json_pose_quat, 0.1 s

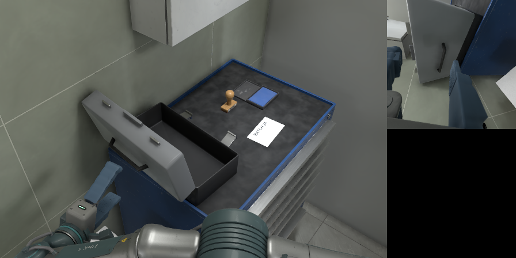R 717 232 156, 35 -89 -28, 0 30 -95, 90. Camera 180 500 911, 52 -52 -68, -70 -71 0
{"arm": {"position": [0.717, 0.232, 0.156], "rotation": [0.145, -0.106, 0.793, -0.583], "gripper": 0.090}}

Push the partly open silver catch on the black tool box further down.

{"arm": {"position": [0.706, 0.225, 0.186], "rotation": [0.142, -0.101, 0.813, -0.556]}}
